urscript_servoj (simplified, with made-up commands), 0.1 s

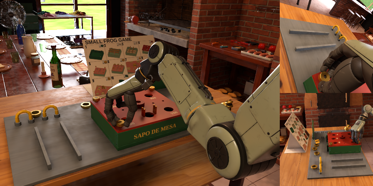R joints -5 23 89 26 -86 -43, 658 154 114, -1 0 -100, 61 79 -1, 19, tips 19 37 148, 31 76 149, 8 75 149, -13 49 70. Torso joints 830. Base. Camera -43 308 522, 88 -27 -39, -28 -96 3
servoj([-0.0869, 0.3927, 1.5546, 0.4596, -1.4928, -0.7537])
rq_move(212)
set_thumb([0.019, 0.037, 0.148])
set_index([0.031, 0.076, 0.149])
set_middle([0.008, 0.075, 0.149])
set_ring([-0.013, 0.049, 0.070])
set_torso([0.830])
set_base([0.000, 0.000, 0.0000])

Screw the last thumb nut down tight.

servoj([-0.1411, 0.3264, 1.6549, 0.2752, -1.3955, -0.4290])
rq_move(245)
set_thumb([0.021, 0.049, 0.145])
set_index([0.030, 0.072, 0.148])
set_middle([0.008, 0.070, 0.147])
set_ring([-0.013, 0.050, 0.068])
set_base([0.000, 0.000, -0.0002])
